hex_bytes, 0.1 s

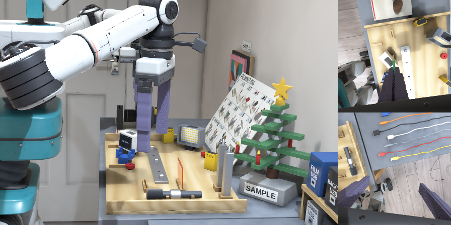R -19 282 947, 0 100 0, -24 0 -97, 128. L -85 331 1545, 0 100 -1, 99 0 13, 2. Base. Camera 535, 1 24 97, 100 -5 0

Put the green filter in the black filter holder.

80080080080080080000095B7DE7F5800800800FFC800800800
